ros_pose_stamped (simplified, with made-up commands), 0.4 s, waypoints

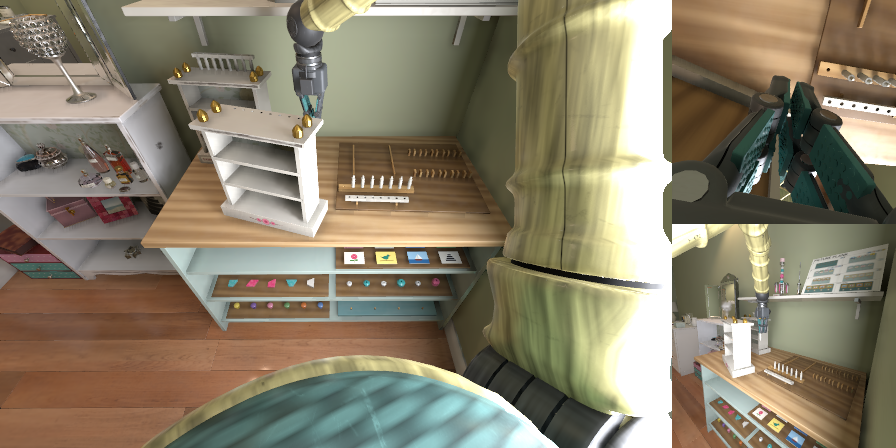R 831 -287 251, 0 -2 -100, -55 -83 2, 4. Base. Camera 123 -34 614, 63 -29 -73, -42 -91 0
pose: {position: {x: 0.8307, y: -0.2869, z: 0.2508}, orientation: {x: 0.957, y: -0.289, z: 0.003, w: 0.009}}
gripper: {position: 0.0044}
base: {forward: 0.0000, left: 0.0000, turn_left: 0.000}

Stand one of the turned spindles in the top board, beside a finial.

pose: {position: {x: 0.8679, y: -0.1998, z: 0.3660}, orientation: {x: 0.940, y: -0.340, z: 0.002, w: 0.005}}
gripper: {position: 0.0000}
